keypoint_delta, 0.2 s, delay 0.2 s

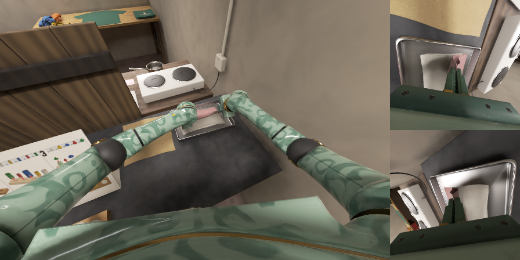R 144 552 523, -18 82 54, 24 57 -78, 3. L -64 553 453, -16 83 54, -24 -56 79, 3. Base. Head -6 55. Camera 627, 0 82 57, 100 0 0

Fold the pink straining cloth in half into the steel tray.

R507524478502506493504509485 L507524478502506495504508486 B500500500
